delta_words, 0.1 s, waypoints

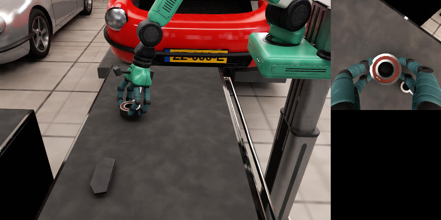R -113 504 807, -26 95 -19, -58 0 81, 49, tips 20 -33 146, 18 33 146, -18 33 147, -18 -34 146. Camera 1483, 0 54 84, 100 -1 0

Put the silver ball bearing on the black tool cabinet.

R right 6 up 23 near 4 tipaway 0 close 15t499536485i500451477m500451476r500550476
